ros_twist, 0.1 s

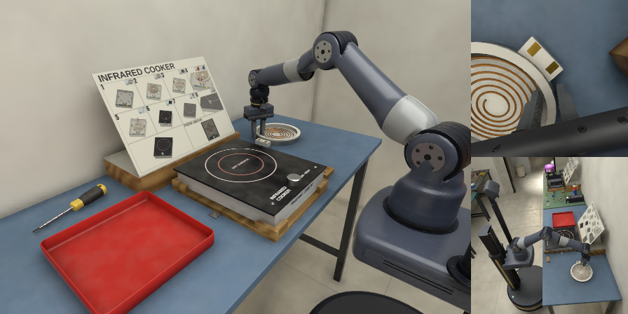R 667 -165 12, 0 0 -100, 45 89 0, 24. Base. Camera 43 746 466, 56 -69 -45, -78 -63 0

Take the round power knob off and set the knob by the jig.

twist: {linear: {x: 0.000, y: 0.000, z: 0.000}, angular: {x: 0.00, y: 0.00, z: 0.00}}
gripper: {position: 0.024}
cmd_vel: {linear: {x: 0.000, y: 0.000}, angular: {z: 0.00}}
